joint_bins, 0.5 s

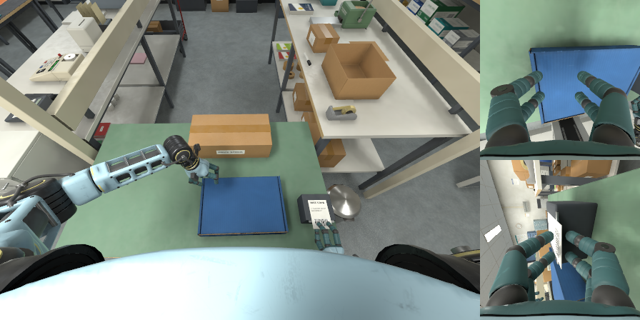R joints -16 51 -76 79 -93 -76 -27, 231 -324 76, 96 0 -27, -27 0 -96, 16, tips 18 -16 131, 19 16 131, -19 16 131, -19 -16 131. L joints 39 44 -71 100 -119 66 -38, 404 127 152, 0 -25 -97, 2 -97 25, 50, tips 19 33 131, 19 -33 131, -19 -33 131, -19 33 131. Torso joints 919. Base. Head 0 60. Camera 118 -1 802, 50 0 -87, 0 -100 0

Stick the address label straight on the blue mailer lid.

128 128 128 128 128 128 128 1 128 134 128 128 120 128 128 120 128 128 134 128 128 128 128 128 128 128 128 114 128 128 128 128 128 128 128 128 128 128 128 128 128 128 128 128 128 128
